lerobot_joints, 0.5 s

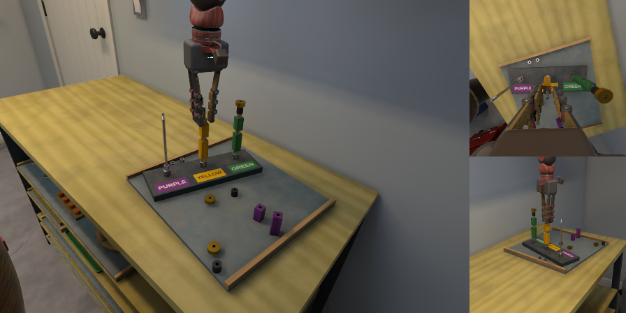R joints 15 26 24 83 0 46 -76, 641 -164 190, 0 0 -100, 87 -50 0, 23. Torso joints 322. Base. Camera 107 -547 496, 74 40 -54, 51 -85 8
{"j1.pos": 15.3, "j2.pos": 26.3, "j3.pos": 23.8, "j4.pos": 83.4, "j5.pos": 0.4, "j6.pos": 46.2, "j7.pos": -75.6, "grip.pos": 17, "t1.pos": 321.9, "forward.pos": 0.0, "left.pos": 0.0, "turn_left.pos": 0.0}

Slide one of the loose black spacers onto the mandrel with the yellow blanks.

{"j1.pos": 23.0, "j2.pos": 26.1, "j3.pos": 25.0, "j4.pos": 84.4, "j5.pos": 0.2, "j6.pos": 44.3, "j7.pos": -83.2, "grip.pos": 20, "t1.pos": 321.9, "forward.pos": 0.1, "left.pos": 0.0, "turn_left.pos": 0.0}
